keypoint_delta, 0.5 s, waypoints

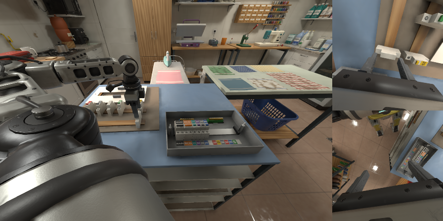R 206 -17 43, 0 100 0, -67 0 74, 110. L -137 333 411, 0 100 0, -5 0 100, 57. Base. Head 48 39. Camera 426, 0 63 78, 100 0 0

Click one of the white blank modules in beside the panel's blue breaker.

R500500500 L501525501499500500500500500 B500500500 E500499
